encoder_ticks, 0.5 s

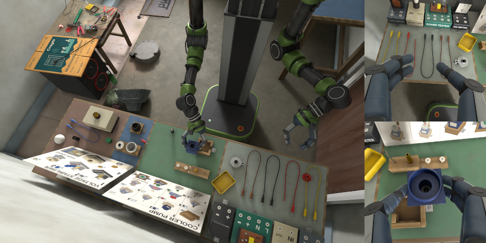R joints -7 -5 93 47 -52 61, 578 -104 896, 69 1 -72, 2 -100 1, 52, tips 0 -34 145, 12 35 147, -12 35 147. L joints 37 -12 121 58 -98 50, 476 331 1029, 71 0 -71, 0 -100 0, 40, tips 0 29 145, 12 -28 146, -12 -28 146. Torso joints 744. Base. Camera 840 57 1912, -34 -23 -91, -32 94 -12
1965,1991,3103,2586,1459,2748,52,0,-34,145,12,35,147,-12,35,147,2473,1916,3422,2708,935,2618,40,0,29,145,12,-28,146,-12,-28,146,744,0,0,2048

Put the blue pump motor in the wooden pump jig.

1914,1980,3108,2564,1508,2789,37,0,-13,139,12,16,143,-12,16,143,2473,1915,3421,2708,935,2617,40,0,29,145,12,-28,146,-12,-28,146,744,0,0,2048
